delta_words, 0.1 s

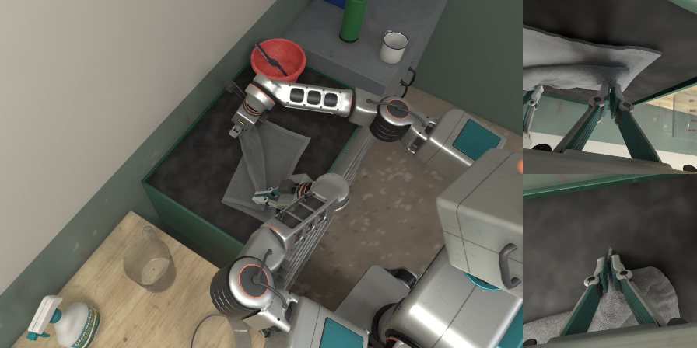R -76 1101 758, -33 93 17, 46 0 89, 7. L 1 1076 513, -64 70 30, -42 0 -91, 3. Camera 1126, 0 88 48, 100 0 0

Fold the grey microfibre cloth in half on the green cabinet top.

R left 1 up 15 tipaway 0 close 1 L near 1 tipaway 0 close 1
